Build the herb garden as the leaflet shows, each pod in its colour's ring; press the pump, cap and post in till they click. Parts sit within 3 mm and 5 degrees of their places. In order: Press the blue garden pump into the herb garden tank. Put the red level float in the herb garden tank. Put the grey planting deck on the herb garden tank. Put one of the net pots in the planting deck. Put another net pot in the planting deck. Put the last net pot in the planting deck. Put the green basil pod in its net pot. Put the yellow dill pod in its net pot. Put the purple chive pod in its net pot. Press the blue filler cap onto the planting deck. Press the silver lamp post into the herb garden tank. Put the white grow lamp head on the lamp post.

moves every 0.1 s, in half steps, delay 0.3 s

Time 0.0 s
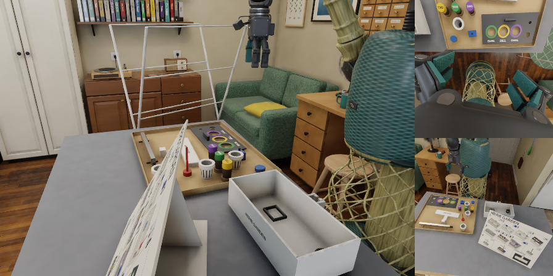C523 R543534490499600500498500600112e616439578

hold
B501500504
B505500514
B509500527
R497502495 B513500539
B518501551
B521501561
R500502497 B523501567
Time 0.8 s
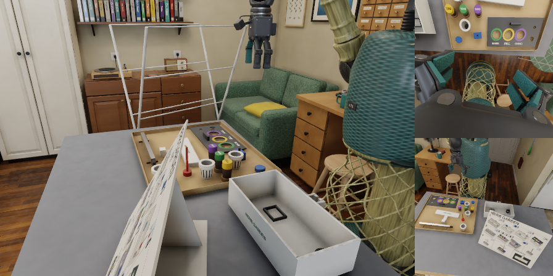C523 R542534478499600500491500600112e608439572

B525502572
B526502575
B525502572
B524502570
B523501564
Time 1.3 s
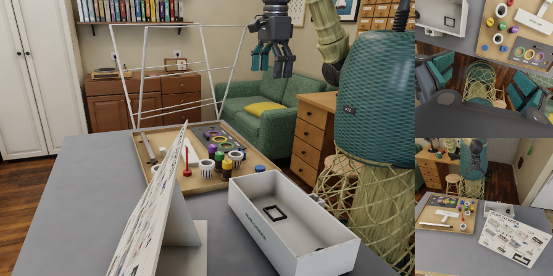C523 R547534436500600500466500594112e587439544

B520501556
B516501548
B513501536
B508500522
R497498503 B503500509
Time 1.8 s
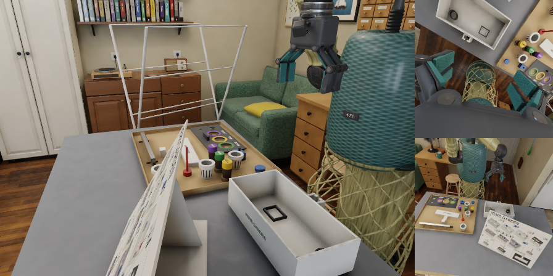C523 R560534402500600500445500584112e574439516

R498498506
hold
hold
R501500498
hold
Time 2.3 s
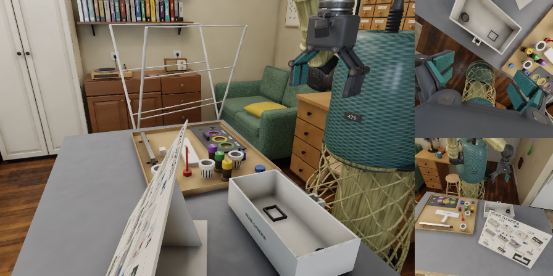C523 R562534397499600500442500581112e572439511

hold
hold
hold
R457496499496488499500
R414494497488476498500
R394496497486472499500
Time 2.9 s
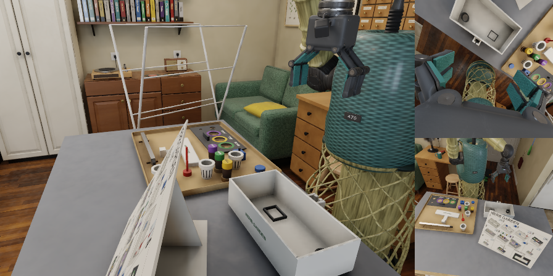C523 R562534396500600500442500581112e572439511

R396494495486470499500e421540531
R403492493486470501500e422542529
R401492494485472503500e430542528
R399494498485472503500e434542527
R399494498485472503500e437546523
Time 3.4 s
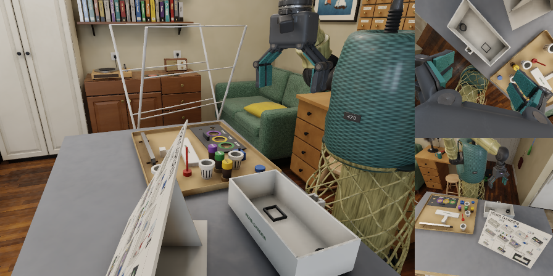C523 R539533395502599490424508565112e552449518

R401492494486474504500e442546520
R400492493486474504500
R400494493485472506500
R400494496484472507500
R400492496484474507500
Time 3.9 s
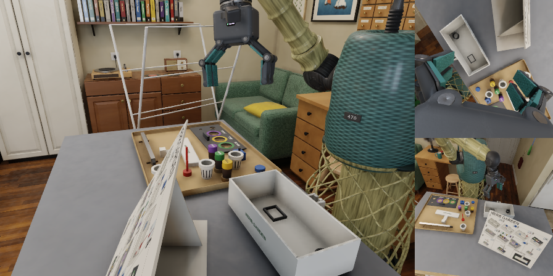C523 R511531395504597478410513541112e535462524

R400492496484474507500e453556503
R401494494485474509500e457558499
R399494495485474509500e462556492
R401492494484474510500e466552485
R403492493484476510500e470554480
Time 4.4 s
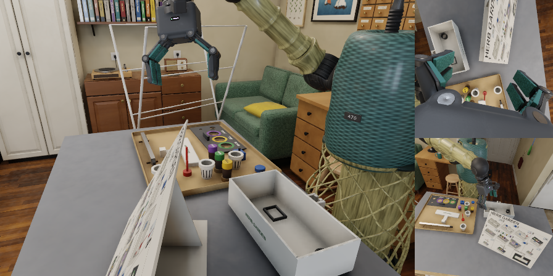C523 R483529394507594466402512514112e523477525

R400492493484476510500
R404494494484478510500
R433494494487484510500
R464494494492490506500
R488494496
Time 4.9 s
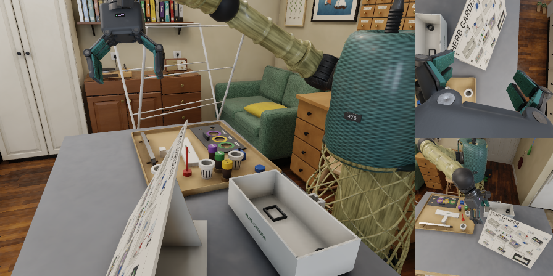C523 R455527393509589455401504488112e515492518

hold
hold
hold
hold
hold
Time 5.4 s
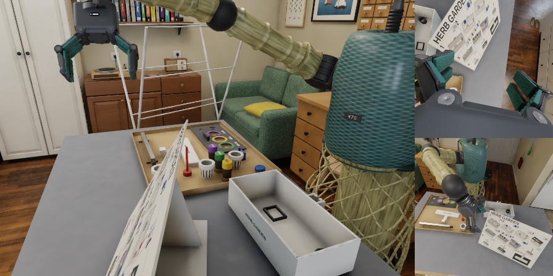C523 R447527392509587451402500481112e514495515

hold
R503498500
hold
hold
R501500498
hold
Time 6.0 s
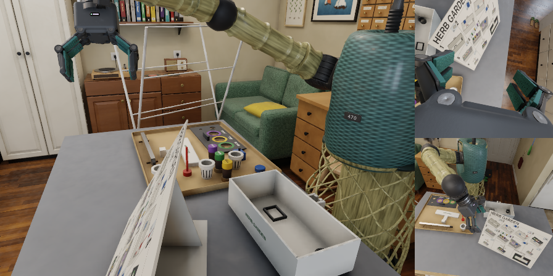C523 R447526392509587451402500481112e514494515

R517512514502500501494
R544532541507498504500
R562544561511496506488e492474592
R568546566512494504500
R568550563512494502494
R569550561512494502500
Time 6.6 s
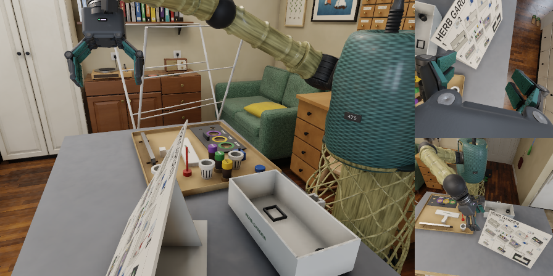C523 R453531398508589454402498481103e513490528

R569550564513494503493
R566548564513494503500e506484562
R568548563513494503494e506490559
R566550561513494503500e508488553
R568550563513494503494e511488547
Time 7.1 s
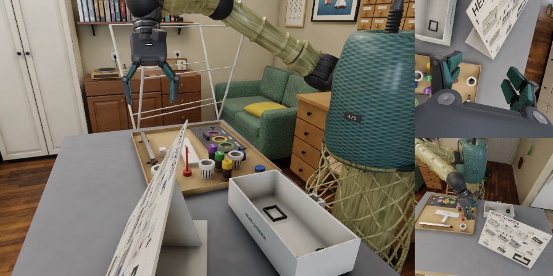C523 R472545415506593464403496476086e515484549

R568548563514496501500e512488546
R568550563514494501494e510490542
R565548563513494503500e511488540
R566550561513494503494e512490536
R568548563514494501500e510492532
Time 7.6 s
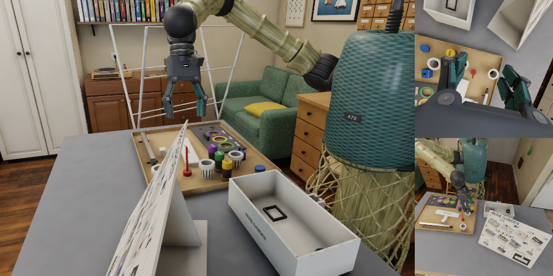C523 R490559432504597475404496471071e517481563

R568548563514494501493e510492529
R566550561512496502500e510492526
R566550561512496502494e511492524
R566548561514494501500e510492519
R568550563514494501494e509494515
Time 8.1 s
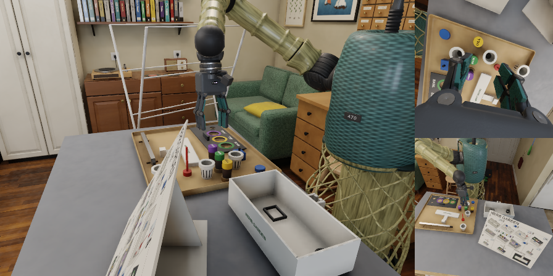C523 R508573450502599486406497465054e520479572

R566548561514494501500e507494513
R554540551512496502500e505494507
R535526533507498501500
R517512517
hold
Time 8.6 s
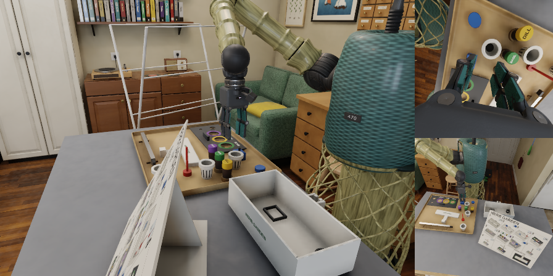C523 R526587467500600498408499461042e523477577

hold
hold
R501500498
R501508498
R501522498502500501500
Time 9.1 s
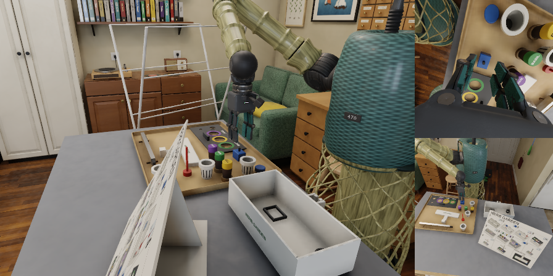C523 R529590470500600499408500460042e523477577

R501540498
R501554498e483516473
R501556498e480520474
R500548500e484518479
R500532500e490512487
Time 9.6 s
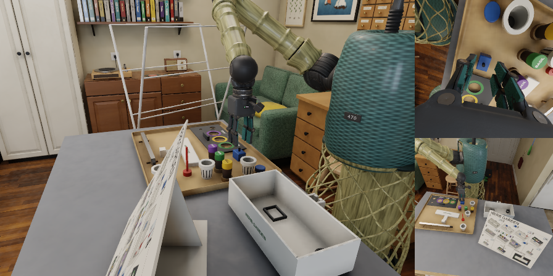C523 R529596470499600500408500460042e521478572

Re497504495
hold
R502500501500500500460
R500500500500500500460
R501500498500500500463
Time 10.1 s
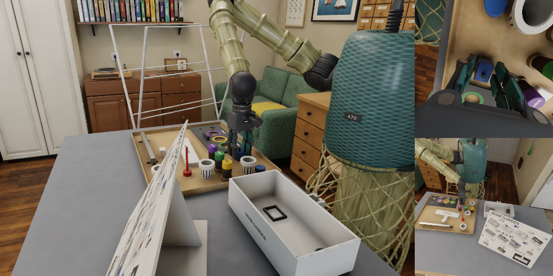C523 R529605469499600500408499460042e518481569

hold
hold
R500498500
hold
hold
